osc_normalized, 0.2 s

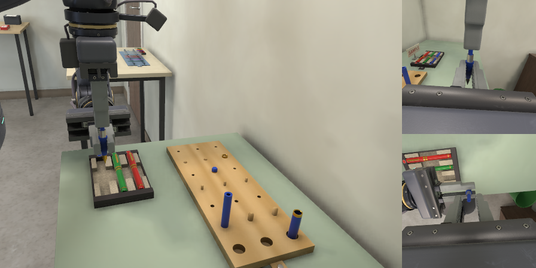R 370 -195 189, 0 0 -100, -1 -100 0, 26. L 370 -197 136, 0 -100 0, -100 0 -1, 10. Base. Camera 347 -657 374, 35 83 -43, 93 -36 6

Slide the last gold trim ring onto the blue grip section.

[0.006, 0.001, 0.072, 0.000, 0.000, 0.000, 0.52, 0.000, 0.000, 0.000, 0.000, 0.000, 0.000, 1.00, 0.000, 0.000, 0.000]
